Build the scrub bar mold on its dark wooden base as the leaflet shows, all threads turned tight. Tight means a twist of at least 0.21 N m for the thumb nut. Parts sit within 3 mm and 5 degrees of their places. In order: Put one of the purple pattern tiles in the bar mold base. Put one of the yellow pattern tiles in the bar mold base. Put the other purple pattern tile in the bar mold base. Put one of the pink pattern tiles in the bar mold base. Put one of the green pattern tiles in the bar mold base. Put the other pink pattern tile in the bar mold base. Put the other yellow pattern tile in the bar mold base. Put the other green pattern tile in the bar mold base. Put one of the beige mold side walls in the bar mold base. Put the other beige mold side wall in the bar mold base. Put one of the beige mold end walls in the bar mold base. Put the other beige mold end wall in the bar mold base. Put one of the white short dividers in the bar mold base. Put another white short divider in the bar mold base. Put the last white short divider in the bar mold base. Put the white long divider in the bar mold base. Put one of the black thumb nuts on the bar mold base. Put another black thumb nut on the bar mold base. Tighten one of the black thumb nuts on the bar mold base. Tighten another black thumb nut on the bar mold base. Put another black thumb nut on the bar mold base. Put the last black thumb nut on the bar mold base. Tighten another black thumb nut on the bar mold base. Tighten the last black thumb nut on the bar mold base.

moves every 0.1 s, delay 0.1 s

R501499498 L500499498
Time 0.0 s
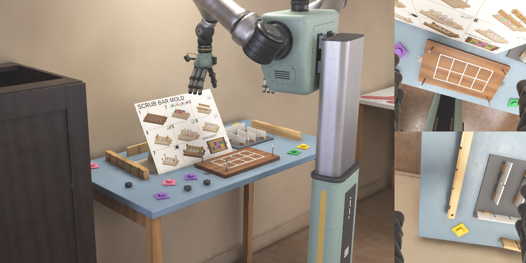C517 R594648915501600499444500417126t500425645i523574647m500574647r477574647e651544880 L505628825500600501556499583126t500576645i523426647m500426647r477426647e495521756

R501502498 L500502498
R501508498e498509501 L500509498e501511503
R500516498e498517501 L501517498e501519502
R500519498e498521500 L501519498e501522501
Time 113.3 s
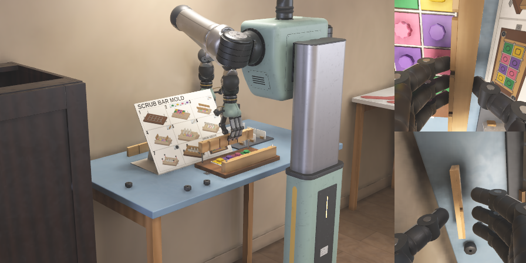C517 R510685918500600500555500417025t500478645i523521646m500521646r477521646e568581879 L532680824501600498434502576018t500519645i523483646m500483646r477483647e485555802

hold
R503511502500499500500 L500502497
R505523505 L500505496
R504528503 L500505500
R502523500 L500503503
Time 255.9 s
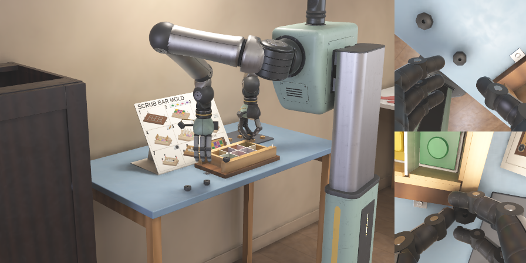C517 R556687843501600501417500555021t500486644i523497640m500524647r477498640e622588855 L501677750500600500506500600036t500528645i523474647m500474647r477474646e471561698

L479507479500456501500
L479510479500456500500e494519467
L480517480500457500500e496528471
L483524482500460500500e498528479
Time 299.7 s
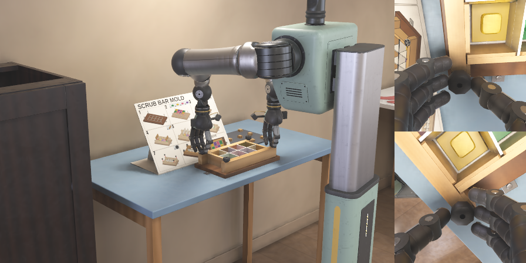C517 R578686817501600501484500599025t500480645i523517647m500523647r477518646e625576856 L501686798500600500555500416023t500520645i523483646m500479647r477483646e487586732

R500499499500512500500t500520491i500489496m500485496r500490497 L500499499500512500500t500482492
R500499499500533500500m500485496 L499499499501534500500t500482492i500506498m500515495r500506498
R499499500500550500500t500516493e501503501 L499499500501551500500t500483494i500503500e503484506
R499499501500556500500t500513495i500499500m500486496r500499500 L498499500501558500500
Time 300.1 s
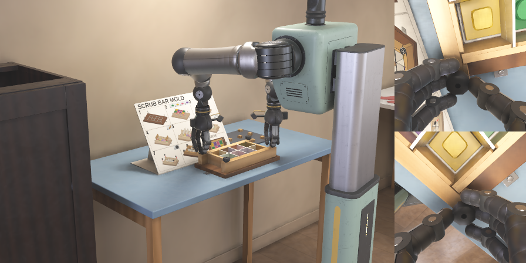C517 R578686816501600500507500600020t500485643i523508643m500523647r477510644e626577856 L501686798500600500533500406021t500517643i523491643m500479647r477491643e487585732

R500499501500557500500t500510497i500502502m500487497r500502501 L499499500500559500500t500485495r500500501
R501499501500558500500t500507498i500503502m500488497r500503502e504502500 L499499501500560500500t500488495i500499501m500513497r500499501e506483509
R501500500500558501500t500505498i500504501m500490497r500504501 L499499501500560499500t500490496i500497501m500512497r500497501
R501500500500557501500t500504499i500504501m500492498r500504501 L500499501501559499500t500493497i500496501m500510497r500497501
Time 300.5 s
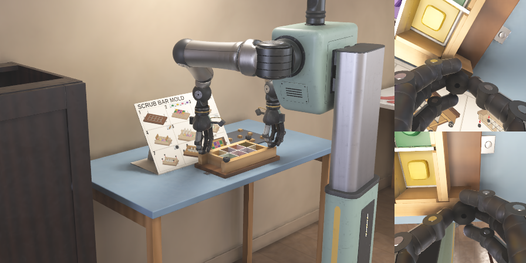C517 R577686817501600499585499552021t500484644i523509644m500522647r477511645e628579856 L501686798500600500440500420021t500517644i523491644m500478647r477492643e490575736

R502500500499557500500t500502499i500504501r500504501e505503500 L500500501501560500500t500495498i500496501m500510498r500496501e508482509
R502500499499557500500t500502499m500493498r500503501 L501500501500560500500t500495498i500497501m500511497r500497501
R501500499500557500500i500502501 L501499500500559500500t500494498
R501500499500556500500t500505498i500501500 L501500500501558499500t500492497i500500501m500511497r500500501
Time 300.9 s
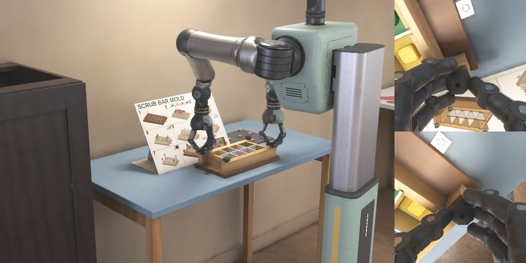C517 R577686817500600499595500470022t500481645i523513645m500521647r477515646e630580856 L500686799500600500400500495021t500518644i523487645m500479647r477488645e493568739

R501499499500555500500t500508497i500499499m500493498r500499499e501501500 L500500500501557499500t500491497i500501500m500511497r500501500
R501499499500555500500t500509497i500498499m500492498r500498499 L501500499500557500500e505499505
R501500499500555500500t500510497i500498500 L501500499500557500500t500491497m500512496e501505502
R502500498500555500500t500511497i500498500m500491498r500498500 L501500499500556499500m500512497e499506500
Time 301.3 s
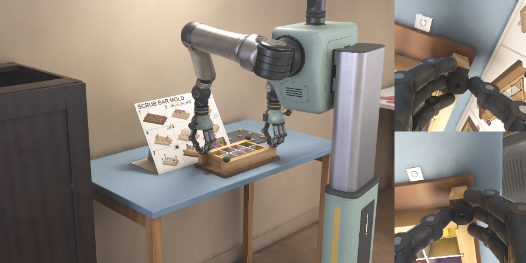C517 R578686818499600499543500410021t500482644i523512645m500521647r477514645e631581856 L500686799500600500431500572021t500518644i523488645m500479647r477488645e495565741

R502499498500554501500 L502500499501556499500t500493498e500503500
R502499497500554501500t500509497 L502500498501556500500e501502501
R501500497500555500500t500506498i500501501m500492498r500501501 L502499498501556500500t500494498e502501502
R501500497499554500500t500504499i500502501m500493498r500503501 L501500498500556500500m500511497e502501502
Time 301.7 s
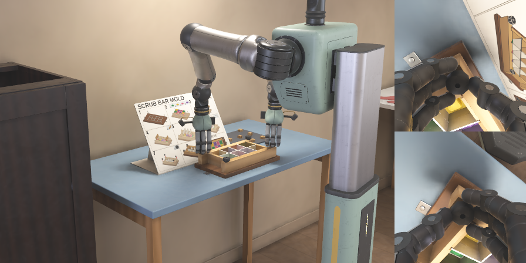C517 R578686818499600501464500407021t500483645i523511645m500522647r477513645e632583856 L501686800500600500508500600021t500518644i523488645m500479647r477488645e495566741

R501499497499554500500t500502499i500503501m500494498r500503501 L501500498500556500500t500494498i500499500r500499500e501504502
R500500497500554500500t500501500i500503501r500503501 L501500497501556499500e499504500
R500500497500554500500t500501500m500495499 L501500497501556499500e500501500
R500499497500555500500t500502499 L501500497501557500500e504497503
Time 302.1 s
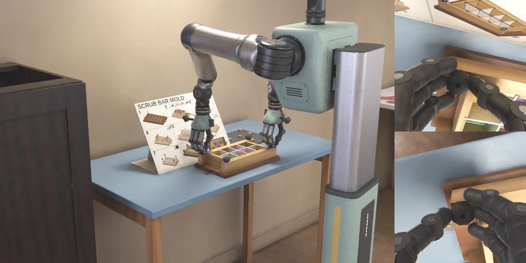C517 R578686817500600501412500453022t500482645i523513646m500521647r477515646e632583856 L501686799500600500572500569021t500518644i523487645m500479647r477488645e495566740

R500499498500557500500 L500500497500557500500t500493498
R500500498500557500500 L500500497500541500500i500501500m500511497r500501500
R500500498500557501500t500503499 L500500498500519500500
R500499498500541500500t500504498i500500499m500494498r500500499e498500500
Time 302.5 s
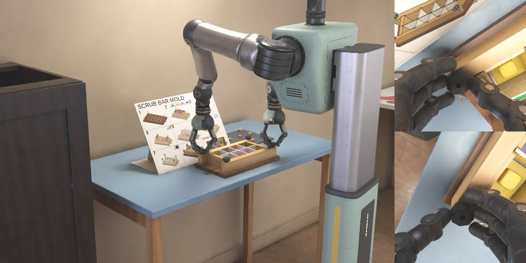C517 R578687817501600501410500543022t500481645i523514646m500521647r477516647e632586856 L502686799500600500600500498021t500518644i523487645m500479647r477488645e498562742

R500499498500518500500i500499499r500499499
Rt500505498m500493498
Rt500507498i500498500m500492498r500498500 Lt500494498i500499500r500499500
Rt500509497i500497499r500497499 Lt500495498m500509497
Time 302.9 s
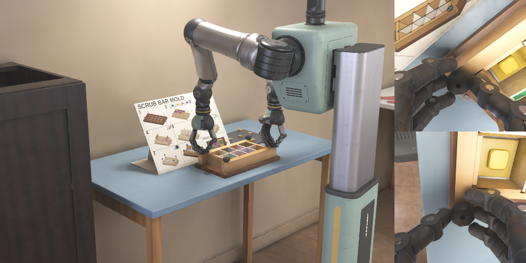C517 R578687817501600501424500565022t500482644i523514646m500521647r477516646e631585856 L502686799500600500600500496021t500518644i523488645m500479647r477488645e498562742

R500499499500499500500t500504499i500499500m500496499r500499500 L500500498500498500500t500498499m500504499e497505498
R500499499500498500500t500499500i500501500m500499500r500501500 L500500498500497500500t500501500i500501500m500500501r500501500e495508497
R500499499501497500500t500498500i500503500m500501500r500503500 L500500498500497500500i500499500m500499500r500499500e495508497
R500499499501496500500 L500500498500496500500t500501500e496509498
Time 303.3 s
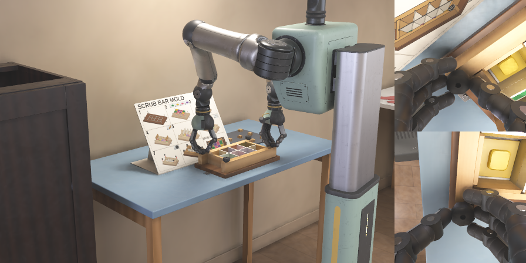C517 R578686817501600501423500563023t500481645i523513645m500522647r477515646e631585856 L502686799500600500600500499024t500519644i523487645m500478648r477488645e497563742

R501499499500480500500t500499500i500503501m500501500r500503501 L500499500500479500500t500501500i500498500m500499499r500498500e491518494
R501499499500459499500t500498500i500503501m500502500r500503501 L500499500500457500500t500502500i500498500m500498500r500498500
R500499499500446499500t500494500i500507501m500505500r500507501 L500499500500444500500t500506500i500493501m500495500r500493501
R500499499500443500500t500494500i500508500m500505499e501496500 L499499500500441501500t500506500i500491501r500491501
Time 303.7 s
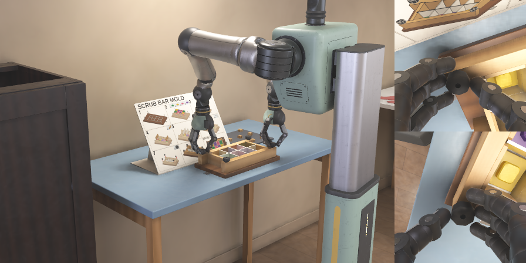C517 R578687817501600501404500527027t500479645i523516646m500524647r477518646e631585856 L502686799500600500591500540027t500521645i523485645m500476647r477486645e493569739

R501499500500442500500i500507500m500502499r500505500 L499499499500441501500i500492501r500491501
R501499500501442500500m500499499r500503500 L500499499500441500500i500494501m500500499r500494501
R500500500501443500500m500498500 L500499499500441500500m500502500
R499499499500444500500t500499500i500501500m500498500e499496501 L500499499499443500500e500515498
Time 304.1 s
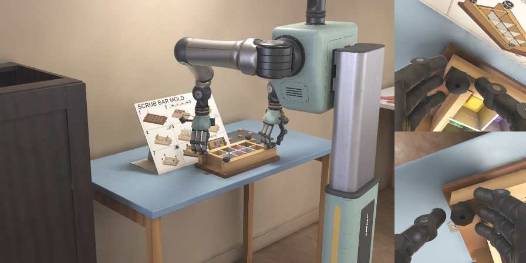C517 R578687817499600501417500445035t500474645i523524646m500527646r477524647e632584856 L501686799501600500526500596035t500526645i523476646m500473647r477476646e490577736

R499499499500445500500 L499499499499443500500m500502500
R499499500501444500500 L499499499500442501500
R499499499501443500500i500501500e497497500 L500499498500442501500
R499499499500443500500 L500499498500441500500
